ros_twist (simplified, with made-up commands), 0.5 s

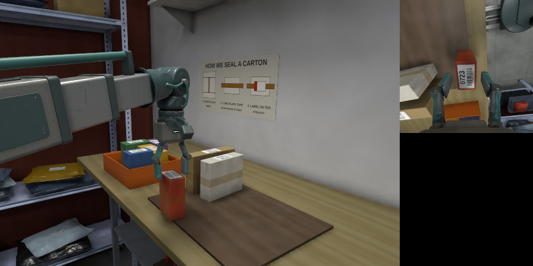R 625 211 974, 0 0 -100, -99 14 0, 61. Base. Camera 283 -345 1203, 60 77 -19, 79 -61 1

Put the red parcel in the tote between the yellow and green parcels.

twist: {linear: {x: 0.000, y: 0.000, z: 0.000}, angular: {x: -0.02, y: 0.00, z: 0.00}}
gripper: {position: 0.038}
cmd_vel: {linear: {x: 0.000, y: 0.000}, angular: {z: 0.000}}
